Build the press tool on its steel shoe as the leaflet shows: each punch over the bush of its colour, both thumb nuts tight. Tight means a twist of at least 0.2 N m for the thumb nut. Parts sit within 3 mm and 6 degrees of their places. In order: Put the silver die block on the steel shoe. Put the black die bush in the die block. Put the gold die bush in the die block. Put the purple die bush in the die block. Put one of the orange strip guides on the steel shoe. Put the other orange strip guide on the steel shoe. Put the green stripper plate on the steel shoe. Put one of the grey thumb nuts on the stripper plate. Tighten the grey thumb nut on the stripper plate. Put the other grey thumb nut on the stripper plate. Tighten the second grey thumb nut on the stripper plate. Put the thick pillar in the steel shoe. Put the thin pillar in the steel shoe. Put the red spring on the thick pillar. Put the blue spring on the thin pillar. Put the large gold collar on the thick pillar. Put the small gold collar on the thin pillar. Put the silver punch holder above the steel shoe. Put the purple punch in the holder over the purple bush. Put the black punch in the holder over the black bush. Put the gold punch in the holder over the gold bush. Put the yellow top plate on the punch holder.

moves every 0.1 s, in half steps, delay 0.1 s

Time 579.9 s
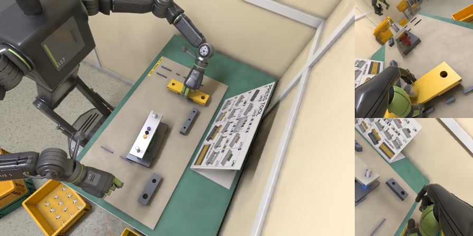C562 R457698290500600500597500475026t516519607i517575608m506544574r490540566l479539559e357641286 L532732415500600500546500589049t515484625i523419625m506419625r490457556l478458551e494662484

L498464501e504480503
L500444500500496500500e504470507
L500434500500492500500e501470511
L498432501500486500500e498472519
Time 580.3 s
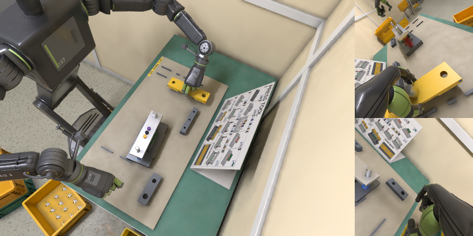C562 R457698290500600500597500475026t516519607i517575608m506544574r490540566l479539559e357641286 L532725415500600500544500590049t515484625i523419625m506419625r490457556l478458551e494659486

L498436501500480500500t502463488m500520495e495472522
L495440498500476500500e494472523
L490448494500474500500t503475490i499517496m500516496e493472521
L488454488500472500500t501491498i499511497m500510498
